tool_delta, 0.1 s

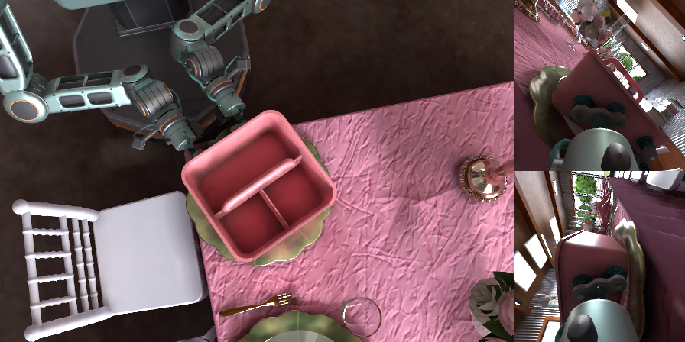R -119 964 209, 59 2 -80, -29 94 -19, 0. L -19 952 280, 52 0 -85, -71 -55 -44, 0. Camera 1582, 0 98 20, 100 0 0

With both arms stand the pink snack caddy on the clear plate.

R499500499500499501540 L499502500499500499540
